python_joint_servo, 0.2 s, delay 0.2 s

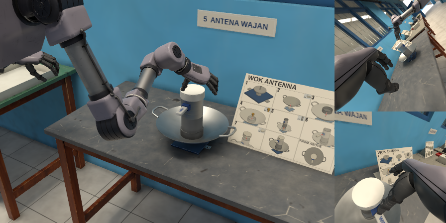R joints -3 23 113 -7 -72 77, 491 -428 1071, 39 16 -91, 50 -86 6, 96, tips 14 -11 123, 26 104 125, 5 106 126, -16 106 122, -39 101 104. L joints -24 32 134 76 -51 -62, 356 172 1069, 38 -39 -84, -27 82 -50, 49, tips 15 -15 124, 23 -79 125, 5 -79 125, -14 -79 122, -35 -80 109. Torso joints 634. Base. Camera -650 -859 1642, 78 39 -49, 43 -90 -2
right.servo_j([-0.058, 0.399, 1.969, -0.115, -1.258, 1.341])
right.gripper.move(0.096)
right.move_thumb(0.014, -0.011, 0.123)
right.move_index(0.026, 0.104, 0.125)
right.move_middle(0.005, 0.106, 0.126)
right.move_ring(-0.016, 0.106, 0.122)
right.move_little(-0.039, 0.101, 0.104)
left.servo_j([-0.414, 0.559, 2.335, 1.333, -0.893, -1.081])
left.gripper.move(0.049)
left.move_thumb(0.015, -0.015, 0.124)
left.move_index(0.023, -0.079, 0.125)
left.move_middle(0.005, -0.079, 0.125)
left.move_ring(-0.014, -0.079, 0.122)
left.move_little(-0.035, -0.080, 0.109)
torso.move(0.634)
base.move(0.000, 0.000, 0.000)

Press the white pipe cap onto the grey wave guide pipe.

right.servo_j([-0.318, 0.821, 2.027, 0.081, -1.103, 1.677])
right.move_thumb(0.015, -0.012, 0.123)
right.move_index(0.025, 0.106, 0.125)
right.move_middle(0.005, 0.105, 0.126)
right.move_little(-0.039, 0.102, 0.103)
left.servo_j([-0.414, 0.560, 2.335, 1.332, -0.891, -1.080])
left.gripper.move(0.050)
left.move_thumb(0.015, -0.014, 0.124)
left.move_ring(-0.014, -0.080, 0.122)
